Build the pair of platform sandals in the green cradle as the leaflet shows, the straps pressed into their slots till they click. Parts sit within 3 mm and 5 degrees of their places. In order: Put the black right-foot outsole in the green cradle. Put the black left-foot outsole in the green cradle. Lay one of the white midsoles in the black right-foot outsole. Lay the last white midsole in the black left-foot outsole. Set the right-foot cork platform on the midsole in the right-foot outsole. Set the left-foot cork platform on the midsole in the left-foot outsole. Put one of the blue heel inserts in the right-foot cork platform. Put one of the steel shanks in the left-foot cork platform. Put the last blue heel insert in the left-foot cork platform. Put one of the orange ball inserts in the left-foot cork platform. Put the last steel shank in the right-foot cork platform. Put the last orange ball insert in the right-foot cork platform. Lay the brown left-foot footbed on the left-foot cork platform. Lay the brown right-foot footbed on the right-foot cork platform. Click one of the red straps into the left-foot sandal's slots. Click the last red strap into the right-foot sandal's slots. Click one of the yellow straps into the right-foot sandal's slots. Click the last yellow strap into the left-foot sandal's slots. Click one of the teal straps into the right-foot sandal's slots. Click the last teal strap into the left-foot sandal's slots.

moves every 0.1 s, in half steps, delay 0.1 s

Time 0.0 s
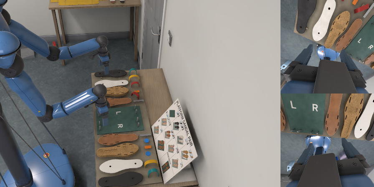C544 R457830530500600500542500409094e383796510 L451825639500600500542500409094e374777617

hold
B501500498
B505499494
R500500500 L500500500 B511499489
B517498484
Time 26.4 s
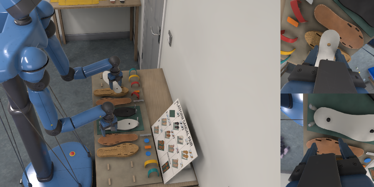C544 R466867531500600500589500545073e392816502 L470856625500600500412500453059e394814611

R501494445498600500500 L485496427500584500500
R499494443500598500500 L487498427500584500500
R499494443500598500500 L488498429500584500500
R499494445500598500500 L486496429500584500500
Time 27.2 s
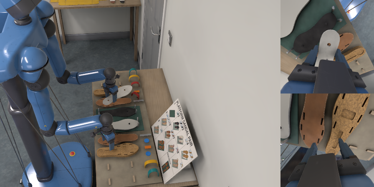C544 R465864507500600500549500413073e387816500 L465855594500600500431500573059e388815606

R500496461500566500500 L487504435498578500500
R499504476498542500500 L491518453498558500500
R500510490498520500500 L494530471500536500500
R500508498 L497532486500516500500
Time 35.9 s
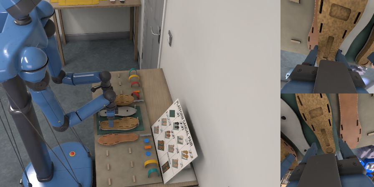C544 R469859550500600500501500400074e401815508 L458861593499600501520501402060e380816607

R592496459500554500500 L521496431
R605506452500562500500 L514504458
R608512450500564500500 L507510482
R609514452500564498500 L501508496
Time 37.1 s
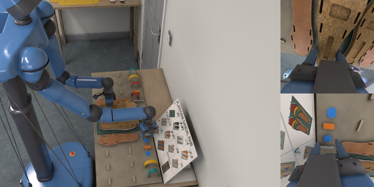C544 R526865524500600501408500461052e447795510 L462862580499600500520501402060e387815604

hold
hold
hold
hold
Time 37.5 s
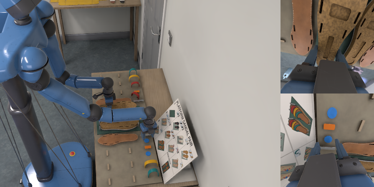C544 R526865524500600501408500461052e448794510 L462862580499600500520500402060e387815604

R496508501 L500506500500500498500
R494518499498500500500 L500514500
R494530499 L498518500
R498536500 L500520500
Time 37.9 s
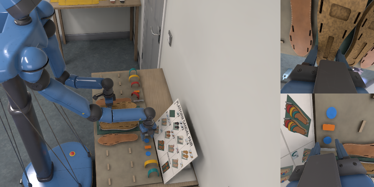C544 R525868523500600500408500461052e448794511 L462864580500600500520500402060e386815604

R500532500 L500528500
R500520500500500500460 L502532500
R500508500500500500460 L500524500
R500502500500500500460 L498512500
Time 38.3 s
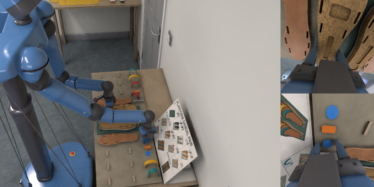C544 R525874524500600500408500461052e450793511 L462870580500600500520500402060e386815604

R500498500502500500460
R498498500502500498464
hold
hold
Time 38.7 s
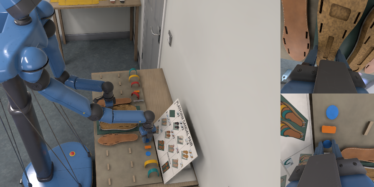C544 R525874523501600500408501461030e449793511 L462871580500600500520500402060e386815604

hold
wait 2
R498484500500498500500 L500502500500500500514
R493468504500490500500
R473462509498470500500 L500500500
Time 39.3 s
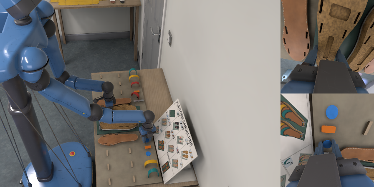C544 R525873524501600500408501461030e448794511 L462871580500600500520500402060e386815604

R455464517498446502500
R437472523500428502500 L500490500
R428482527500416502500 L500476500
R424488528500412500500 L500452500
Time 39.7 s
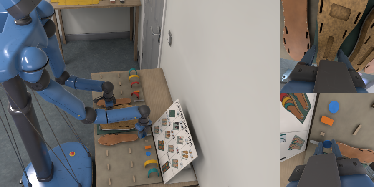C544 R516865527501600500428501430030e438801511 L462870580500600500520500402074e386815604

R424488528498412500500 L507436505500500500460
R424488528498412502500 L530440518
R426490527498412502500 L556454536500502500500
R428490529500412502500 L582472553500504500500
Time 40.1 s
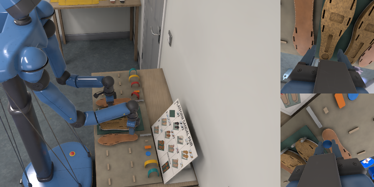C544 R500862533501600500487500401030e423809511 L465859582500600500520500402067e389815604

R428490529500412502500 L601486563500504500500
R426488527500412502500 L610494570500504500500
R426488527498412502500 L608500570500506500500
R426488527500414500500 L601510565
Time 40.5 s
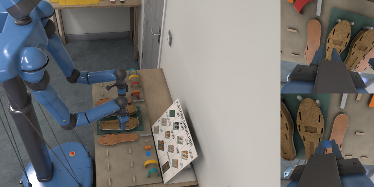C544 R484860539500600500551500414030e410813509 L485855595500600499517500401034e407810604

R426488527500414500500 L589524558502504498500
R424490528500412502500 L560540537
R426494527500414502500 L530552518
R433508524500422502500 L509548506
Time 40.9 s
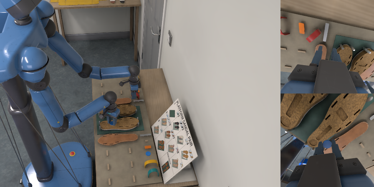C544 R468857545500600500593499464030e399815506 L504860607500600500514500401034e424802607

R445520519500434500500 L500532500
R468528513500460500500 L500516498
R487530507500484500500 L500506498500500500500
R496524503
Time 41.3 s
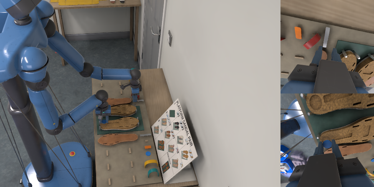C544 R456861549500600499599500511030e393816503 L505867608500600500514500401034e426801608

R500512500
R500506500500500500500
hold
hold
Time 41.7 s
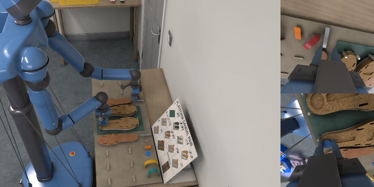C544 R456864550500600500599500513030e392816502 L505868608500600500514500401034e426801608

R500500498
hold
hold
hold
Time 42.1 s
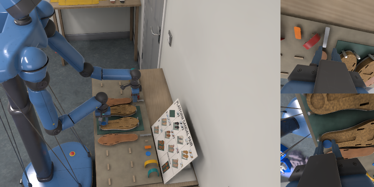C544 R455865550500600500599500513030e392816502 L505868608500600500514500401034e426801608

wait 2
R500504502
R500510502
R500512502
R500508500
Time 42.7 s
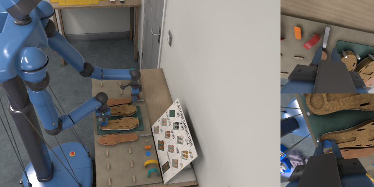C544 R456866550500600499599500513030e392816502 L505868608500600500514500401034e426801608

R500504500
hold
R498500500
hold
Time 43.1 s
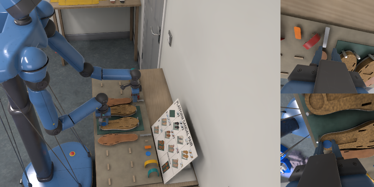C544 R456867550500600500599500513030e392816502 L505867608500600500514500401034e426801608

hold
hold
R500500500502500500511 L500488500500500500495
R500498500 L504474501
R500498500500500500500 L518468507
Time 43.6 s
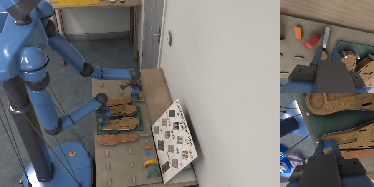C544 R455867550500600500599500513030e392816502 L505867608500600500514500401034e426801608

L533472512
L550490516
R500498500 L561508520
R500490500 L548512517
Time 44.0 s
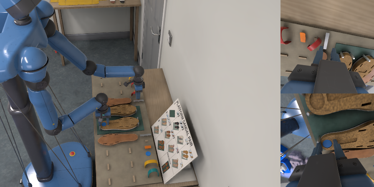C544 R455867550500600500599500513041e392816502 L512862610500600500514500401029e433795609

R500478500 L529510511
R504458497 L511506504
R512444489500502500511
R539454472500508500500
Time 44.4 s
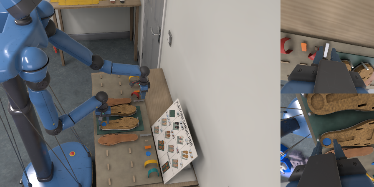C544 R456861550500600500599500513041e392816503 L520864613500600500514500401029e442787610

R570476453500516502500
R594498438500520502500
R606512428498522500500
R609520425498522498500 L502500500
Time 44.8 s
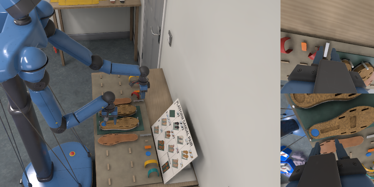C544 R470855540499600501600501503052e400815506 L519864613500600500514500401029e442787610

R609520425500522498500
R607520425500522498500
R607520425498524498500
R609520425498524498500
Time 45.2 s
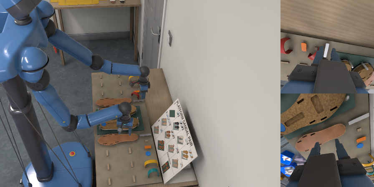C544 R493860524499600501599501486052e416812507 L520864613500600500514500401029e442787610

R610520427500522498500
R604518430500522498500
R593516436498520498500
R568510454498514498500
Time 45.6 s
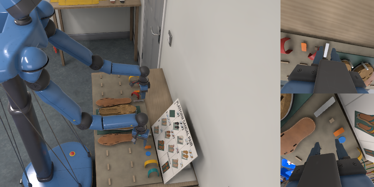C544 R517864508499600501595501470052e437802503 L520864613500600500514500401029e442787610

R541506471500508498500
R518502486500504498500
hold
R498500502
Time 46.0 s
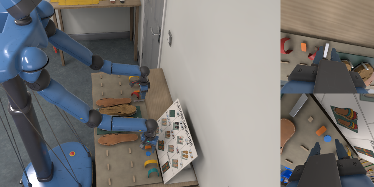C544 R527866501499600500593501463052e448794501 L520864613500600500514500401029e442787610

hold
hold
hold
R500502500 L500502500
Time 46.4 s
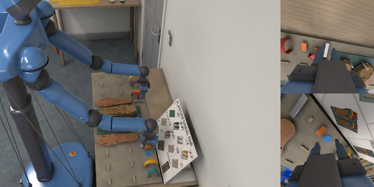C544 R527866501500600500593500463052e448795501 L520864613500600500514500401029e442787610

R500506500e500506500 L498506500e500508500
R500508500e500510500 L498508500e498512500
hold
hold
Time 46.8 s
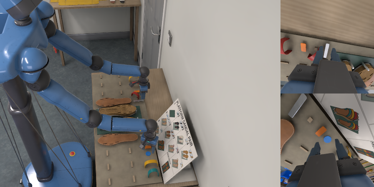C544 R527867501500600500593500463052e448796501 L519865613500600500514500401029e442788610

L500498500
hold
hold
L498508500
L498518500
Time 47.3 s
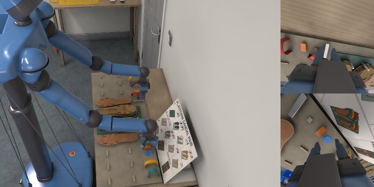C544 R527867501500600500593500463052e448796501 L520865613500600500514500401029e442788610

L500530500
L500538500
L500530498
L498518498
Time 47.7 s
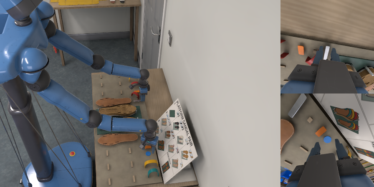C544 R527867501500600500593500463052e448796501 L519872613500600500514500401029e445785610

hold
hold
L500500500500498500471
hold
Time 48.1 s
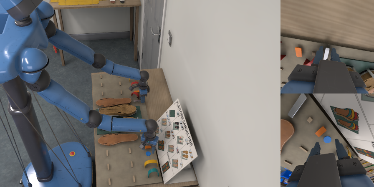C544 R527867501500600500593500463052e448796501 L519874613500600500514500401029e446784610

hold
hold
hold
hold
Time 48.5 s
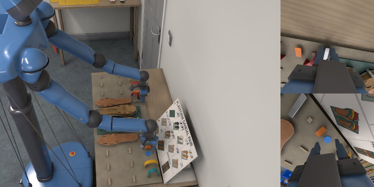C544 R527867501500600500593500463052e448796501 L519874613500600500515500401017e446783610

hold
hold
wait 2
L500484500
L498466500
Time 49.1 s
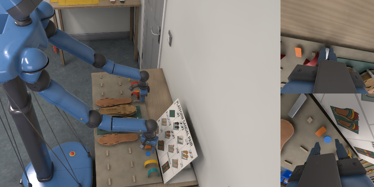C544 R527867501500600500593500463052e448796501 L519874613500600500515500401013e446783610

L496448499
L489436494
L465442478
L439456461
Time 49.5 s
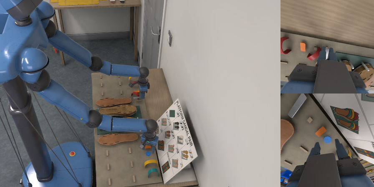C544 R527867501500600500593500463052e448796501 L519864612500600500515500401013e440790610

L420472449
L410486441
L406494437
L406496439
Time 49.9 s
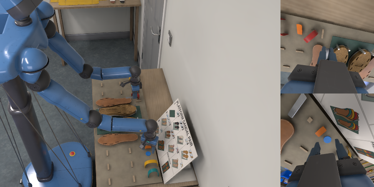C544 R527867501500600500593500463052e448796501 L503857602501600500515500401013e423804605

L406498439500502502500
L406502439
L416514446
L432528455
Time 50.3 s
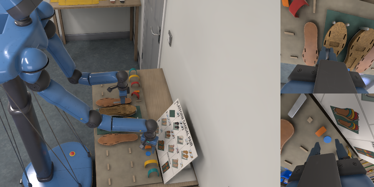C544 R527867501500600500593500463052e448796501 L482856589501600501514500401013e405812602

L458534472
L482532489
R500500500 L495522497
L500512500
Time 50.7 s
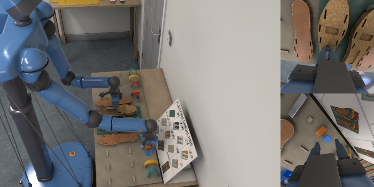C544 R527867501500600500593500463052e448796501 L472862582500600500514500401013e396814602

L500506500
hold
hold
L500500500
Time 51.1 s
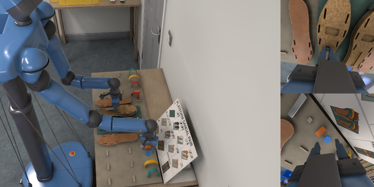C544 R527867501500600500593500463052e448796501 L472864582500600500514500401013e396815602

hold
L500500500
hold
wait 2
R500508500 L500506498
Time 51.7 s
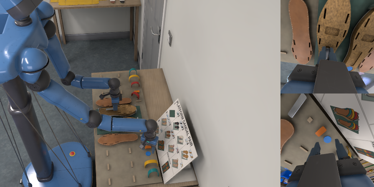C544 R527867501500600500593500463052e448796501 L472864582500600500514500401013e396815602

R500518498 L500512498
R500530498 L500510500
R500536500 L500506500
R502530500 L500504500
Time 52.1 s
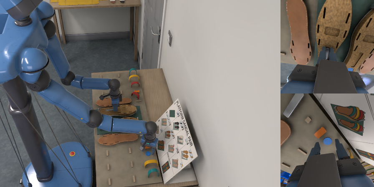C544 R527873501500600500593500463052e449795501 L472866582500600500514500401013e395815602

R502516500
R498508500
hold
R500500500
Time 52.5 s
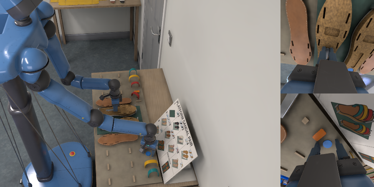C544 R527876501500600500593500463052e451793501 L473867582500600500514500401013e395815602

R500498500500500500460
R500498500500500500460
R500500500500500500460
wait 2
R500498500500500500461
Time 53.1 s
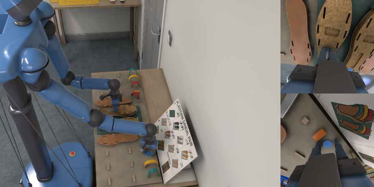C544 R527876501500600500593500463039e451793501 L473867582500600500514500401013e395815602

hold
hold
hold
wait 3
R500484500 L498500500500500500510
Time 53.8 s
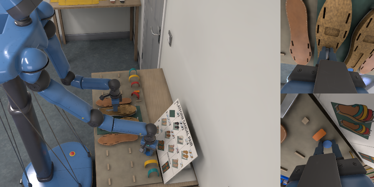C544 R527876501500600500593500463030e451793501 L473867582500600500514500401013e395815602

R498468502
R488454511
R476446523500496500500
R454452546500492500500
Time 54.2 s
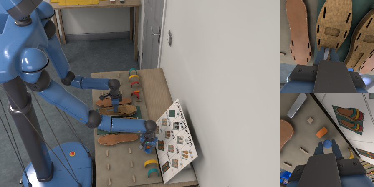C544 R526868502500600500593500463030e448796501 L472867582500600500514500401023e395815602

R434466568500488500500 L500498500
R424480579500486502500 L500492500
R420486581500484502500 L503484504500500500512
R420490581500484502500 L514482520
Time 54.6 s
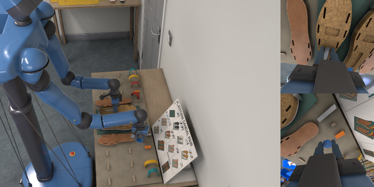C544 R512861517501600500596499472030e434805506 L472866582500600500514500401023e395815602

R420492581500486502500 L529484541
R422492581500486502500 L546488566
R422490581502484502500 L560492584
R422490581502484502500 L566494593
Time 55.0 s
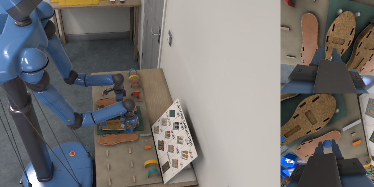C544 R494859534500600500599500483030e421811510 L480863593500600500514500401035e400813604

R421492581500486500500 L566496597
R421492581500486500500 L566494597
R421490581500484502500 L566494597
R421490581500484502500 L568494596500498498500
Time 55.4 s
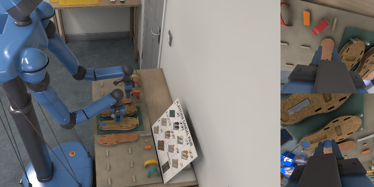C544 R477857552501600500600499494030e410814512 L495862614499600500514500401035e413809609

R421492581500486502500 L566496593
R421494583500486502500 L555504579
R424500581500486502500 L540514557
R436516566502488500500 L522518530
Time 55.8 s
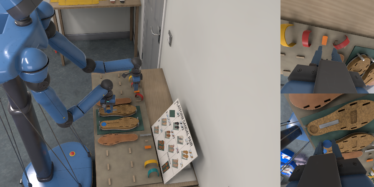C544 R460855570500600499600500505030e405815515 L508862633500600499515499401035e428800617

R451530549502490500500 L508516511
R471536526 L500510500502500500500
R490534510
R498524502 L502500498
